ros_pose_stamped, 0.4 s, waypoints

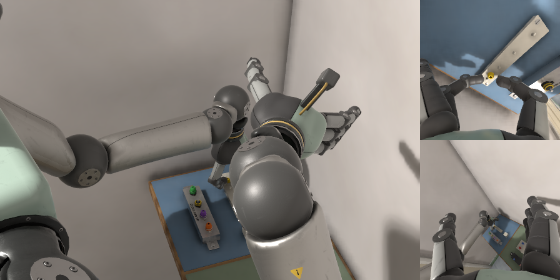R 504 -108 1345, 73 62 -29, 50 -77 -40, 126, tips 0 -75 145, 23 74 147, 0 74 147, -23 74 147. L 644 244 803, 1 3 -100, -94 -35 -2, 20, tips 0 20 128, 23 -102 129, 0 -18 130, -23 -103 129. Base. Camera 16 -624 1902, 41 62 -67, 84 -55 1
right_pose: {position: {x: 0.5035, y: -0.1085, z: 1.3454}, orientation: {x: -0.796, y: -0.110, z: -0.502, w: 0.319}}
right_gripper: {position: 0.1261}
right_thumb: {thumb_x: 0.0000, thumb_y: -0.0753, thumb_z: 0.1451}
right_index: {index_x: 0.0230, index_y: 0.0736, index_z: 0.1467}
right_middle: {middle_x: 0.0000, middle_y: 0.0736, middle_z: 0.1467}
right_ring: {ring_x: -0.0230, ring_y: 0.0736, ring_z: 0.1467}
left_pose: {position: {x: 0.6443, y: 0.2437, z: 0.8031}, orientation: {x: -0.823, y: 0.568, z: 0.003, w: 0.016}}
left_gripper: {position: 0.0199}
left_thumb: {thumb_x: 0.0000, thumb_y: 0.0197, thumb_z: 0.1285}
left_index: {index_x: 0.0230, index_y: -0.1022, index_z: 0.1295}
left_middle: {middle_x: 0.0000, middle_y: -0.0179, middle_z: 0.1304}
left_ring: {ring_x: -0.0230, ring_y: -0.1025, ring_z: 0.1292}
base: {forward: 0.0000, left: 0.0000, turn_left: 0.000}

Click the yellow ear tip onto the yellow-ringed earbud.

right_pose: {position: {x: 0.5032, y: -0.1082, z: 1.3452}, orientation: {x: -0.796, y: -0.110, z: -0.502, w: 0.319}}
left_pose: {position: {x: 0.6441, y: 0.2433, z: 0.7956}, orientation: {x: -0.823, y: 0.568, z: 0.003, w: 0.016}}
left_gripper: {position: 0.0198}
left_thumb: {thumb_x: 0.0000, thumb_y: 0.0198, thumb_z: 0.1285}
left_index: {index_x: 0.0230, index_y: -0.1019, index_z: 0.1297}
left_middle: {middle_x: 0.0000, middle_y: -0.0172, middle_z: 0.1304}
left_ring: {ring_x: -0.0230, ring_y: -0.1019, ring_z: 0.1299}
base: {forward: 0.0005, left: 0.0008, turn_left: 0.000}
